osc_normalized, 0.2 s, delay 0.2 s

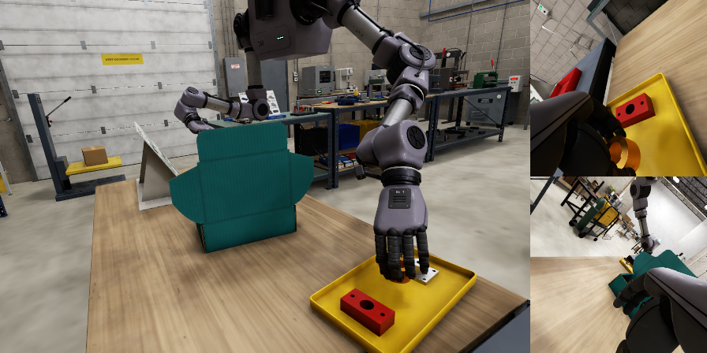R 328 -94 144, 8 30 -95, -25 93 27, 65, tips 15 7 125, 24 87 126, 5 87 126, -14 87 121, -37 88 109. L 330 686 63, -7 16 -99, -91 -42 0, 36, tips 14 -22 124, 23 -72 125, 5 -74 125, -13 -67 122, -32 -68 110. Base. Camera 749 940 378, -51 -80 -30, -83 55 -7

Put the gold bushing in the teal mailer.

[0.000, 0.000, 0.000, 0.000, 0.000, 0.000, -0.35, 0.000, 0.000, 0.000, 0.000, 0.000, 0.000, 0.000, 0.000, 0.000, 0.000, 0.000, 0.000, 0.000, 0.000, 0.000, -0.087, -0.093, 0.016, 0.004, 0.000, -0.025, 0.56, 0.000, 0.000, 0.000, 0.000, 0.000, 0.000, 0.000, 0.000, 0.000, 0.000, 0.000, 0.000, 0.000, 0.000, 0.000, 0.000, 0.000, 0.000]
